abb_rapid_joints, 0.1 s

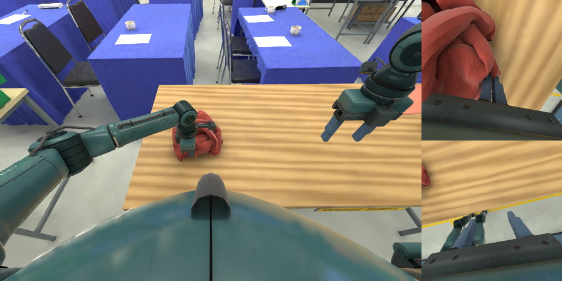R joints 94 74 -89 119 94 -95 45, 374 -327 1088, -2 -2 -100, 0 -100 2, 68. L joints 58 20 -79 77 61 -82 -33, 483 77 853, -1 -1 -100, -100 -1 1, 4. Torso joints 492. Base. Head 0 52. Camera 105 0 1413, 62 0 -79, 0 -100 0
T_ROB_R: MoveAbsJ [94.0,74.2,-88.8,119.1,93.7,-95.5,45.4], vmax, fine, tool0;
T_ROB_R: g_MoveTo 68.2;
T_ROB_L: MoveAbsJ [57.5,19.6,-79.0,76.6,61.0,-82.2,-33.5], vmax, fine, tool0;
T_ROB_L: g_MoveTo 4.1;
Set_torso [492.3];
Set_base [0.0,0.0,0.0];
Set_head [0.0,52.0];

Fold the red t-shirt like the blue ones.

T_ROB_L: MoveAbsJ [60.4,21.1,-77.1,81.6,62.8,-86.9,-31.5], vmax, fine, tool0;
T_ROB_L: g_MoveTo 0.0;
Set_base [0.0,-0.1,0.0];
Set_head [0.1,52.0];
